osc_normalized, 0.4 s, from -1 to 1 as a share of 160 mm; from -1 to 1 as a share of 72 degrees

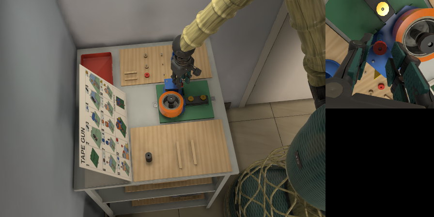R 563 -414 131, 0 0 -100, 84 54 0, 33. Base. Camera 682 320 1286, -2 -46 -89, -100 7 -1

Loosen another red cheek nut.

[0.001, 0.000, -0.109, 0.000, 0.000, 0.000, 0.40, 0.000, 0.000, 0.000]
